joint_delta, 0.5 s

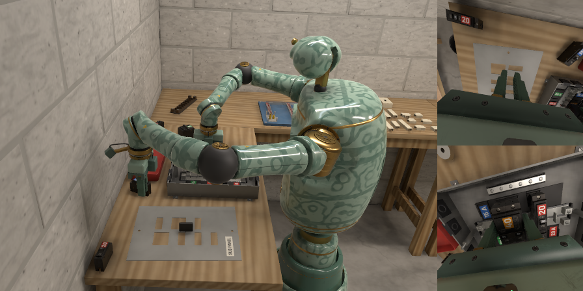R joints 105 24 -106 104 -114 89 -50, 453 -72 927, 0 1 -100, -98 -22 0, 50. L joints 111 46 -103 82 132 -106 77, 562 307 1013, 0 1 -100, 15 -99 -1, 15. Torso joints 304. Base. Camera 166 1155 1661, 17 -87 -47, -98 -22 4

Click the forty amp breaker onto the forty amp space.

R492495495493495498510490 L500500500501500500500500 B500500500
